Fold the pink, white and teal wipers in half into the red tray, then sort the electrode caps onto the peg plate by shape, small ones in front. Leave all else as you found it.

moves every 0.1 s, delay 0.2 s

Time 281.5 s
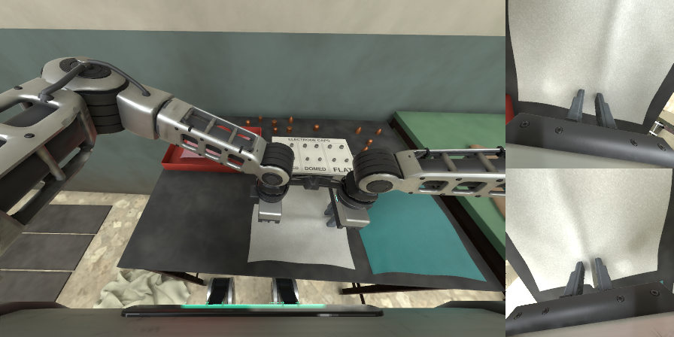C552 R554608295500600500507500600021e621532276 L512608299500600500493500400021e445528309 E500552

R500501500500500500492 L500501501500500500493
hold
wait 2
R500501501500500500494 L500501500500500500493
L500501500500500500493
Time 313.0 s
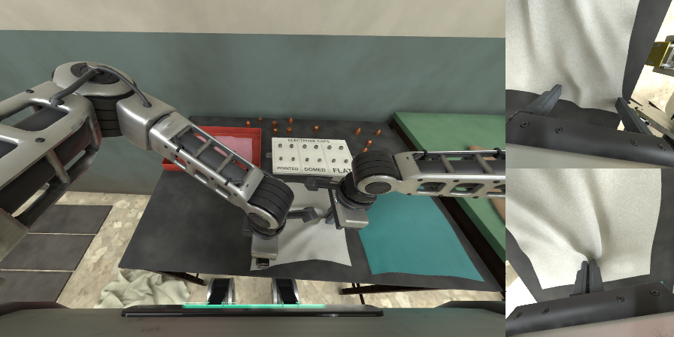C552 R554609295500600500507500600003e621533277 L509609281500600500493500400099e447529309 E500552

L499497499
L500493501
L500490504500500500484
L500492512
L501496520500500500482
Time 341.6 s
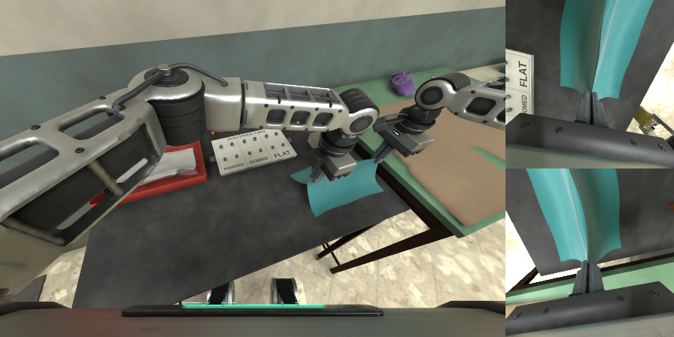C552 R595590337499600505466495594003e626525269 L545590319499600505534505406003e475525304 E500552

R490472502503500501500 L490472504503500501500e491483503
R483474503505502502500 L482475507505502502500e484478504
R477477503507505502500 L474477511507505502500
R471480505508506502500 L468480513508506503500
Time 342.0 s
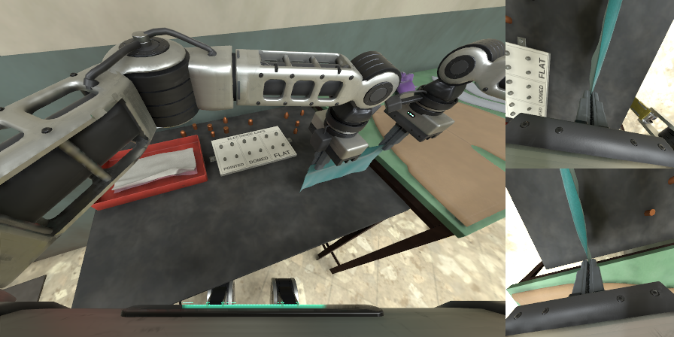C552 R591576338497599510467489594003e626520268 L540576321497599510533511406003e471517305 E500552

R466482506509506502500 L464482515509506503500
R464485506509506503500 L462485516509506503500
R464487507508505503500 L461488517508505502500
R463490509507505502500 L461491519507505502500e462488500
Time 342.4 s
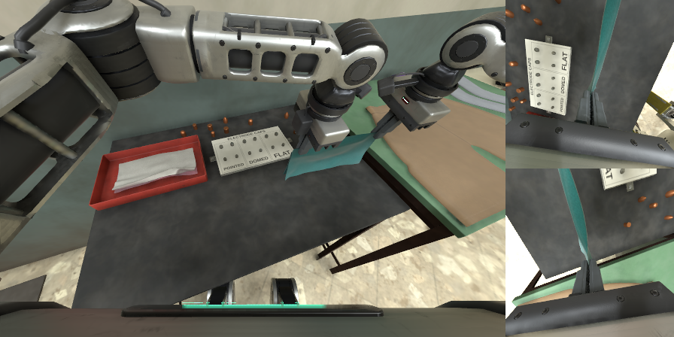C552 R579568339495598522475478594003e625519270 L528568326495598522525522406003e457510307 E500552

R463494511505504501500 L462494520505505502500
R463497513504504501500e482492526 L463496521504504501500
R464499515504504501500e480493527 L463499521504503500500
R463500516504504500500 L462500522504503500500
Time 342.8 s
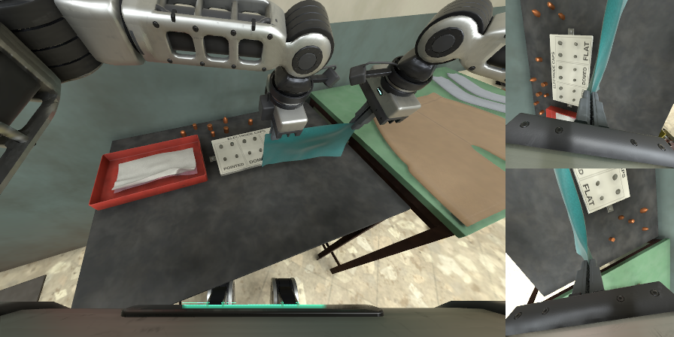C552 R562564344494595531483468593003e619516279 L509564335495595532517532407003e441507307 E500552

R463501515504503500500 L462501522503504501500
R463501516504503500500 L462502523503504501500
R463500516504504501500 L463501523504503501500
R463500516504504501500 L463500522504503500500
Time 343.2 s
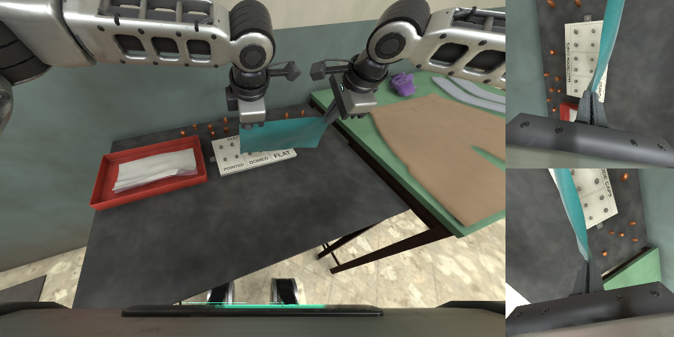C552 R548565350496593536487464592003e609516291 L495565343496593536512536408003e426508304 E500552

R463501515504503500500 L463500522504504500500
R463501515504503500500e468495520 L463500522504504500500
R464501515504504501500 L462500523504504501500e475501487
R464500516504504501500 L462500522504503501500
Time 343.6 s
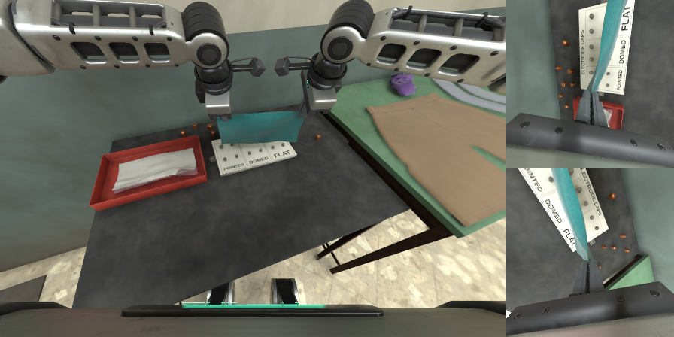C552 R530565357498591542493458591003e595515301 L477565353498591542507542410003e413510299 E500552

R463500516504503500500 L463500523504503500500
R463500516504503500500 L462501523504503500500
R463500515504504501500 L462500522504504501500
R465500514504504501500 L464500521504504501500
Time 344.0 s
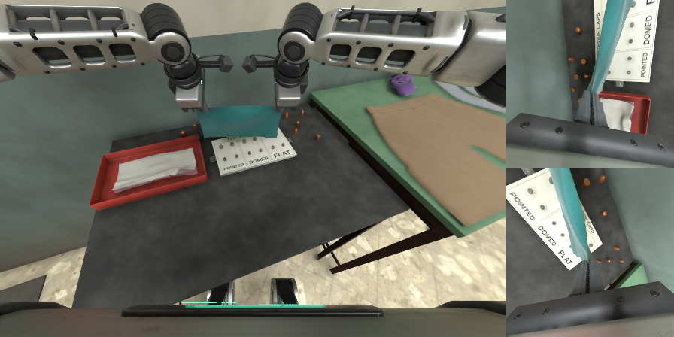C552 R514565363500589546498454589003e580515307 L461565363500588547502547412003e403512293 E500552

R468500513504503500500 L467501520504503500500
R476500511503502500500 L475500515503502500500
R484500507502501500500 L484500509
R493500503 L493500504
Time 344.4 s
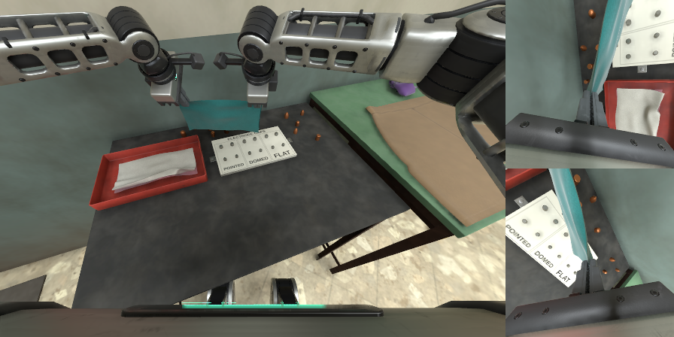C552 R502565368502586550502450586003e565516310 L448566370501586551498551414003e398515289 E500552

hold
hold
L501500500500501500500
hold
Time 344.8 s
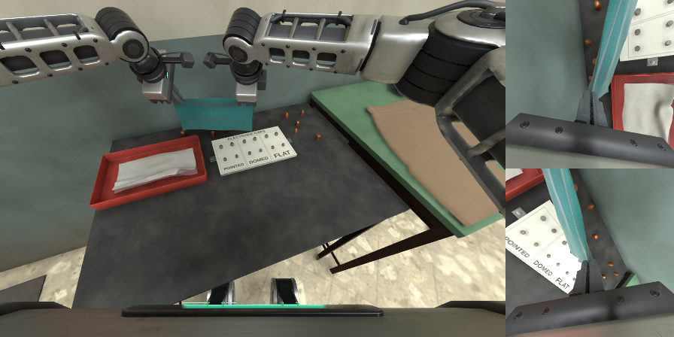C552 R499566369502586551503449586003e563516310 L445566371501586551498552414003e397515289 E500552

L500500500
hold
hold
hold
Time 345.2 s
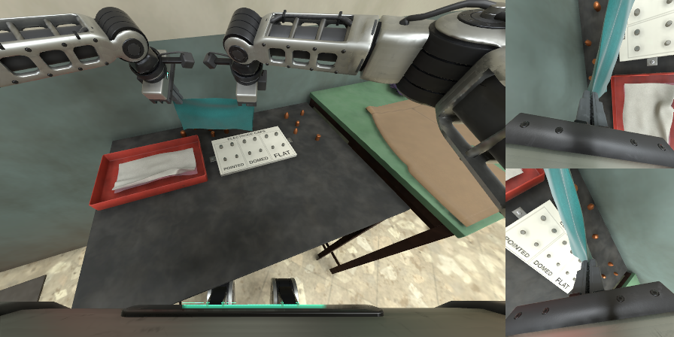C552 R499566369502586551503449586003e563516310 L445566371502586551497551414003e397515289 E500552

B500500501
B500500509
B500500524
R499500500 L499500500 B500500541
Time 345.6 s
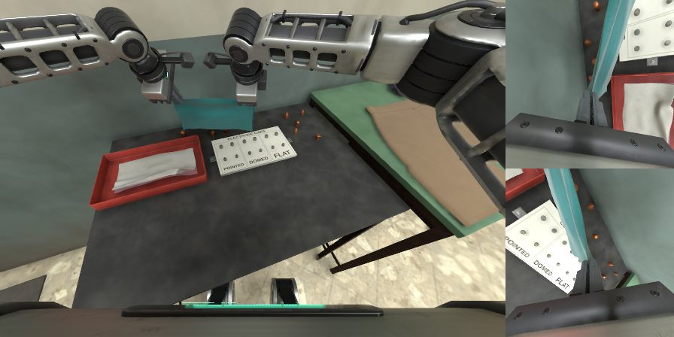C552 R499566369502586551503449586003e563516311 L445566371502586551497551414003e397515288 E500552

R498500500 L498500499 B500500554
R498500500 L498500499 B500500564
B500500569
L499500500500499500500 B500500569
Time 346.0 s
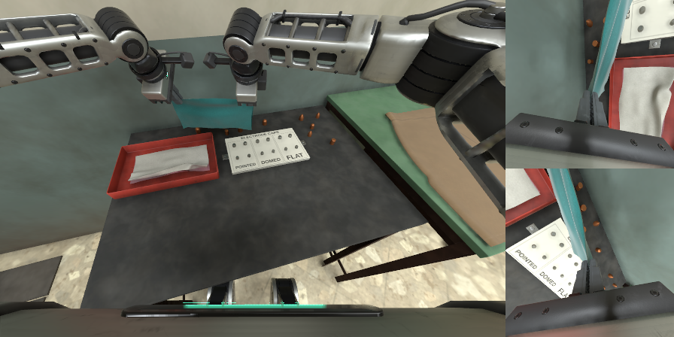C552 R499566369502586551503449586003e563516310 L445566371502586551497551414003e397515288 E500552

B500500564
B500500555
L501500500 B500500542
B500500526
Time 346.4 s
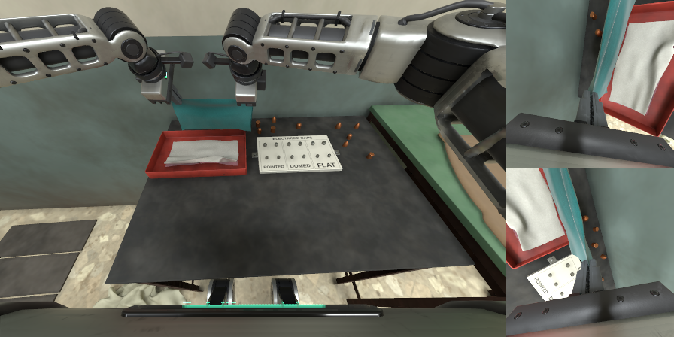C552 R499566369502586551503449586003e561516311 L445566371502586551497552414003e396515286 E500552

R501500500 L502500501
R502500500
hold
hold
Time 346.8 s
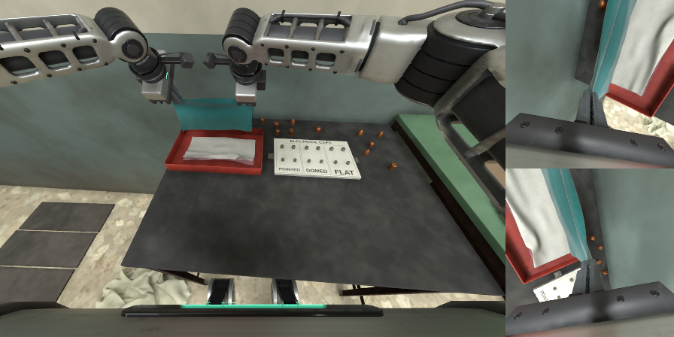C552 R499566369502586551503449586003e563516310 L445566371502586551497551414003e397515289 E500552

L500500500
hold
hold
hold
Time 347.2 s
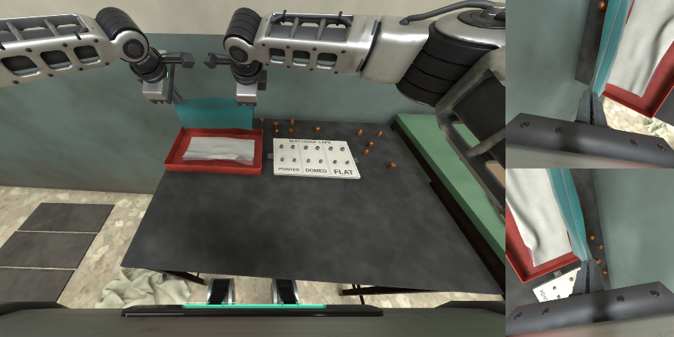C552 R499566369502586551503449586003e563516310 L445566371501586551497551414003e397515289 E500552

hold
hold
hold
hold
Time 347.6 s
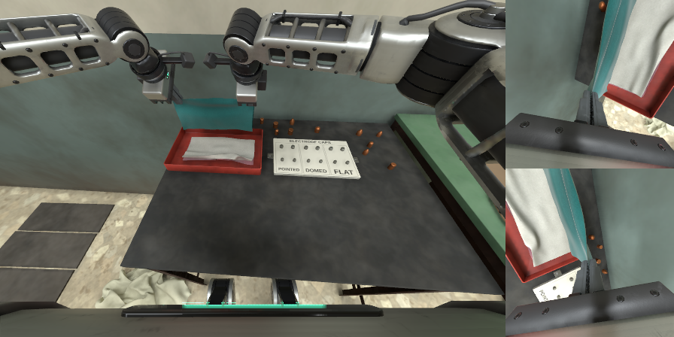C552 R499566369502586551503449586003e563516310 L445566371501586551497551414003e397515289 E500552

hold
hold
hold
hold
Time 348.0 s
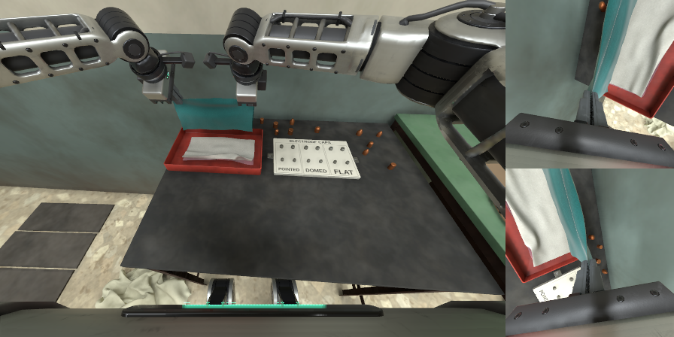C552 R499566369502586551503449586003e563516310 L445566371501586551497551414003e397515289 E500552

hold
hold
hold
hold
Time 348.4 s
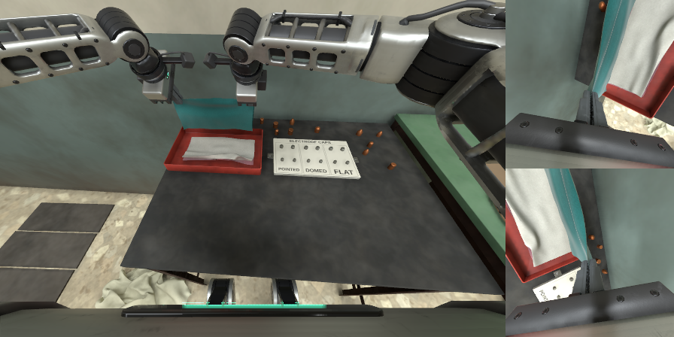C552 R499566369502586551503449586003e563516310 L445566371501586551497551414003e397515289 E500552

hold
hold
hold
hold
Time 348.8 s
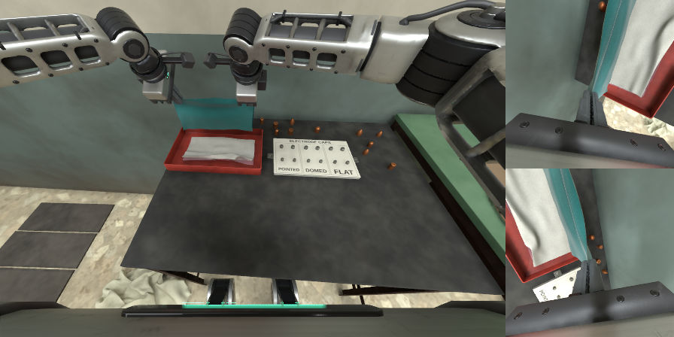C552 R499566369502586551503449586003e563516310 L445566371501586551497551414003e397515289 E500552

R501502502 L500502502
R501506504 L501506505
R502511508501500500500 L502511509501501500500
R503515511501501500500 L503515512
R503517512501501500500 L502517512
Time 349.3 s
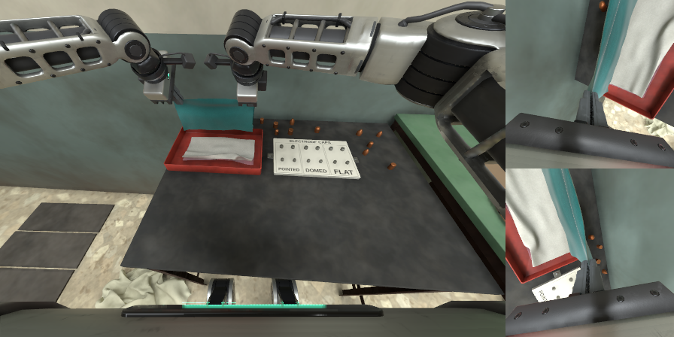C552 R499567371502586551503449586003e563518310 L446567373502586551497551414003e398516290 E500552

R502518510 L502518510501500500500
R502517506501500500500 L501517506
R501515502 L500515502
R500515497 L500514497
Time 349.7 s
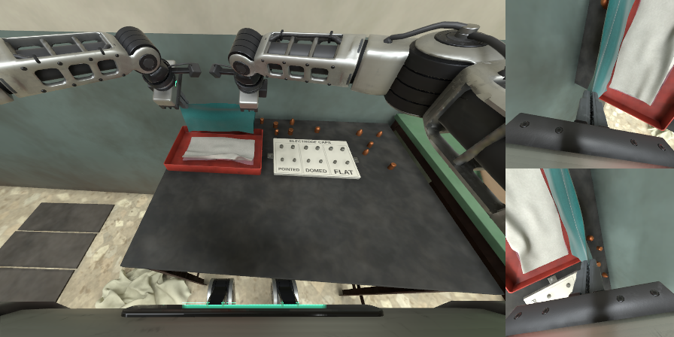C552 R500575375502585553504447585003e562522311 L446575378502585553496553415003e401520292 E500552

R500514494 L500514494
R500513490 L499513490
R499512487 L499512487
R499511486499500500500 L499512486
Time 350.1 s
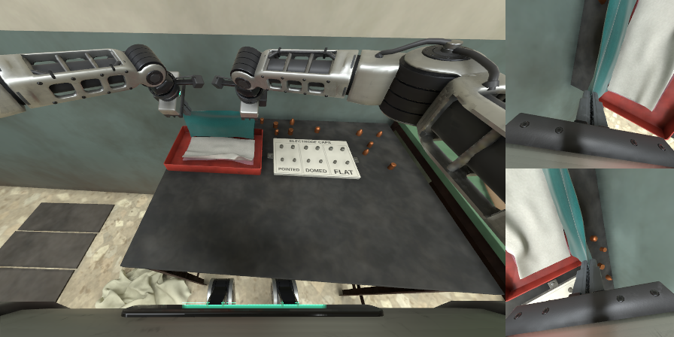C552 R500581374502585553504447585003e563525311 L447581376502585553497553415003e400523292 E500552

R500511486 L499511486499501500500
R500512486 L499511486
R499512486e502501500 L499511486499500500500
R499511487 L499512486e495499496
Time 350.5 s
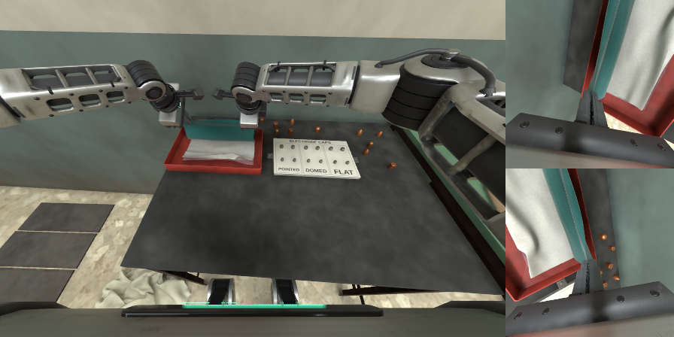C552 R500586368502585552504448585003e565527310 L446585370502585552496552415003e397524289 E500552

R499510487499500500500 L499511486e496499496
R500511486 L500510487e494502494
R500512485 L499511486499500500500
R499511486 L499511486
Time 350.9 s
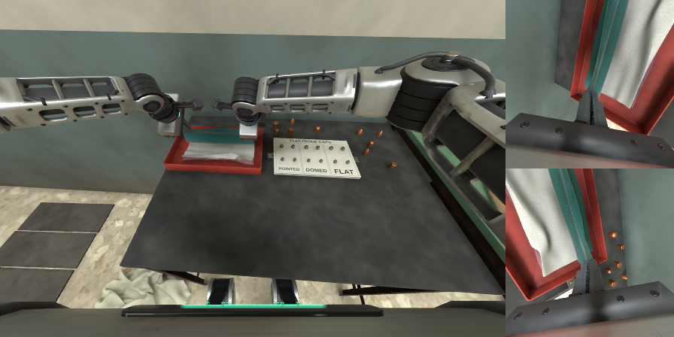C552 R500590361502586552504448586003e565528310 L446590364502586552496552415003e394524287 E500552

R499511486499500499500 L499511486
R499511485 L499511486
R499511485499500500500 L499511485499500500500
R500511486 L499512485
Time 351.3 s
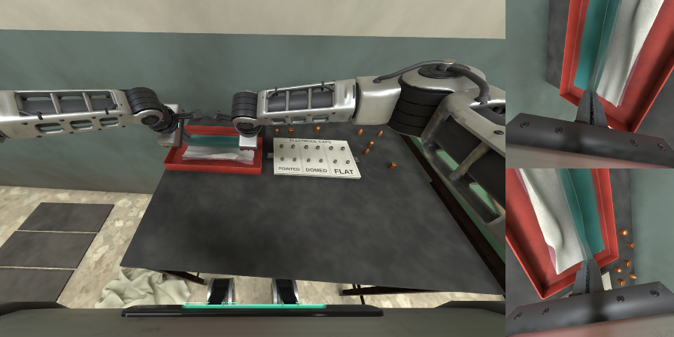C552 R500594356502586551503449586003e566530310 L446594358502586551496551414003e392526284 E500552

R499511486 L499511486
R499510486 L499511487
R499509487499500500500 L499509488499500500500
R500507491 L499507491
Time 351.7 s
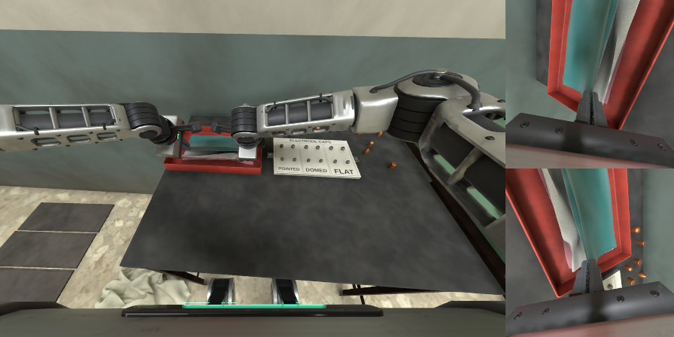C552 R499600349502586551504449586003e567533310 L445600351502586550496550414003e390528282 E500552

R500505495 L500505494
R500503497 L500502497
hold
hold
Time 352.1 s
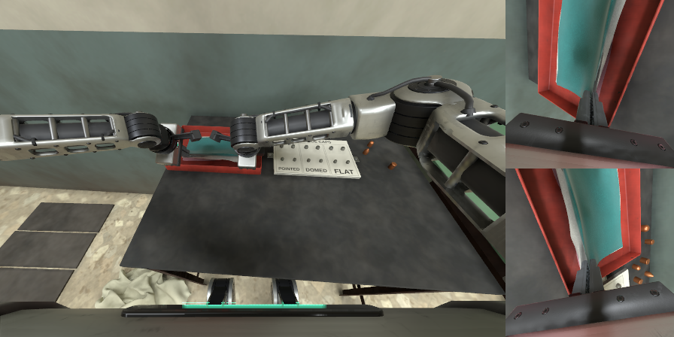C552 R499602346502587550504450587003e567534310 L445602349502587550496550413003e390529281 E500552

L500500500
hold
R500500497501500500500 L500501497501500500500
R500500495502500500515 L500501495502500500516
R500501496 L500501495
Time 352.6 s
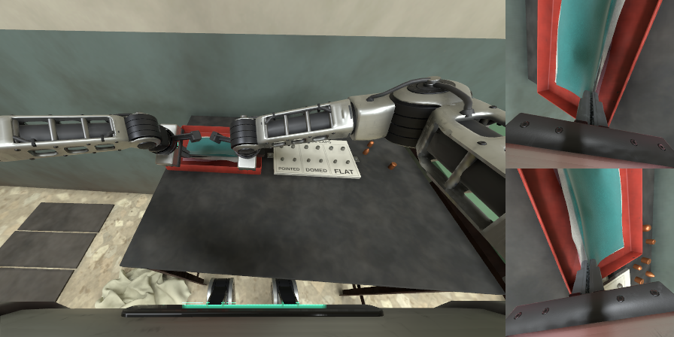C552 R499602346502587550504450587003e567534310 L445602349502587550496550413003e389529280 E500552

hold
L500500500
hold
R500498499 L500498499
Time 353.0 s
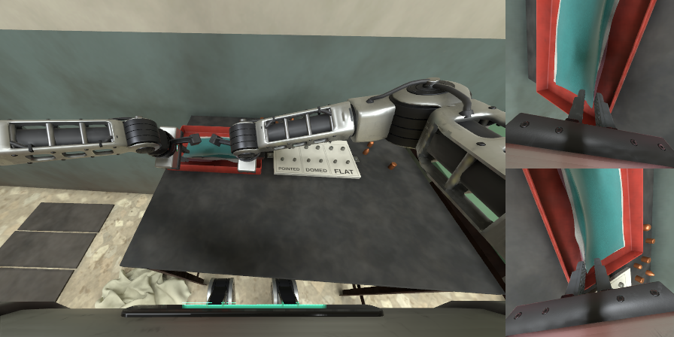C552 R499602345502586551504449586018e567534309 L445602347502586551496551414019e389530280 E500552

R500496498 L500496498
R500492495499500500500 L499493496499500500500
R499490493498500500500 L499490494498500500500
R500488492498500500500 L500488492498500500500
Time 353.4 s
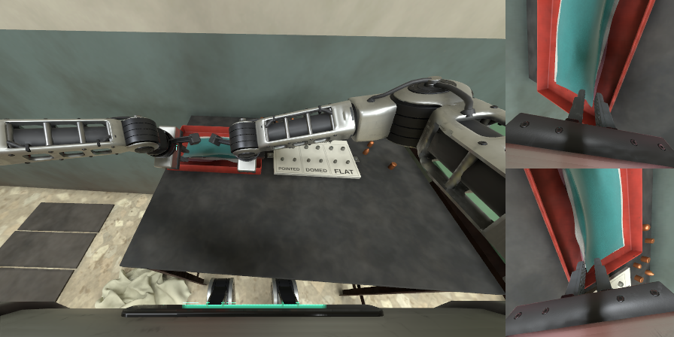C552 R499600343502586551504449586018e567533310 L445600346502586550496550414019e388529279 E500552

R501486491497500500509 L501486490497500500508
R503480487495500500500 L500480486494500500500
R504476481492500500507e508483500 L501476482492500500507
R505474479491500501500 L502474480491500501500
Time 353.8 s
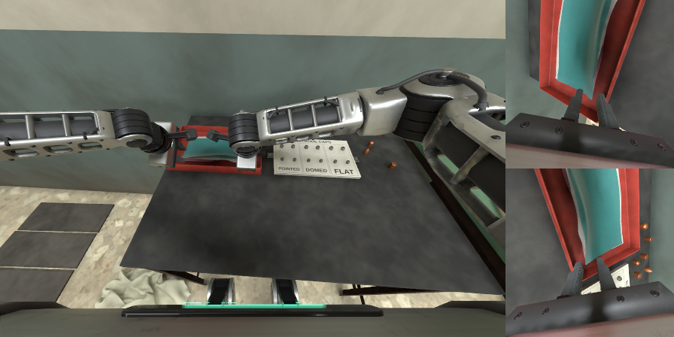C552 R500593338502589545504455589033e569530310 L445593341502589545496545411033e386526277 E500552

R505476481491500501503 L502476481492500501500
R504483486493500500500 L501483486493500501500
R503489491496500500500 L500489491496500500500
R501495496498500500500 L501495496498500500500
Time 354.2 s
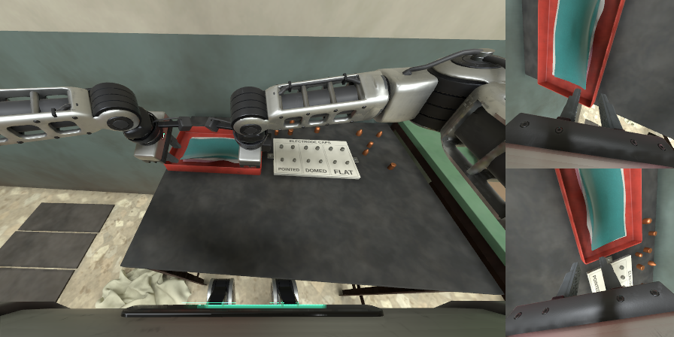C552 R502585332501593536504464593036e572525310 L446585334501593536496536407034e385522275 E500552

L500499498499500500503
hold
hold
hold
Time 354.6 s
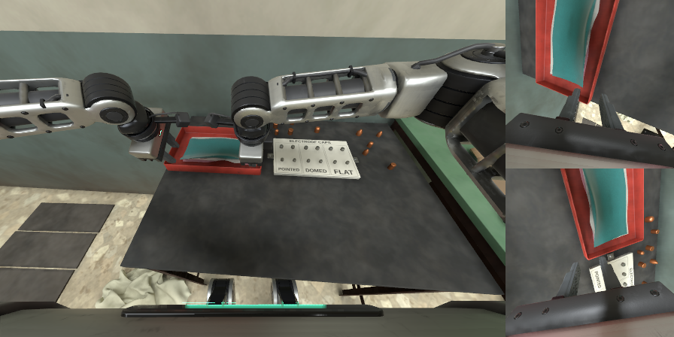C552 R502584330501594534504466594036e573524309 L446584333502594534495534406037e385521275 E500552

hold
R499500501500502501500 L499500499499500499500
R498500502499505502504 L498499498498500498509
R496501504498509504500 L495498495497500496500
R495501506497513505506 L492497492496501493509
R494501507497515506500 L491496491495501492500
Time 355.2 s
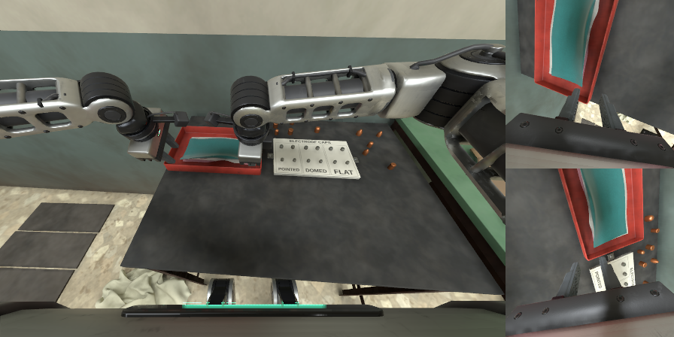C552 R501584331501594533509467594040e572525309 L445583332504595532496532405046e384521273 E500552

R494501507497515507503 L491496491495501492508
R494501507497515507500 L492496491495502492500
R493500507497516507503 L491497490494502492508
R493501507497516507500 L490497490494501492500
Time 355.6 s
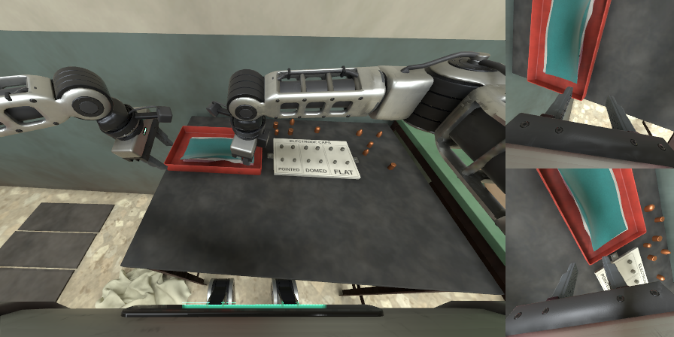C552 R499584334499596529532473591047e571528310 L442582328515595526498526404062e380522265 E500552

R494501507497515507503 L491496490494501492508
R494501507497515507500 L491496490494501492500
R493501507497516507503 L491496490494501492508
R493501507497516507500e497503500 L491496490495501492500
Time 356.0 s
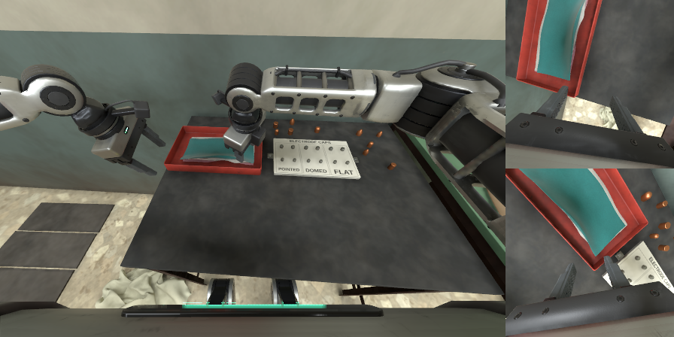C552 R496584337495597525554482582053e569531310 L438580324527595517499518402078e377522258 E500552

R493500507498515507503e498502500 L491496490495501492509
R493500507498515507500e497504500 L491496490494501492500
R493501508497516507500e496505500 L491496491494502492505
R492502508497516506500 L492496492495502493500
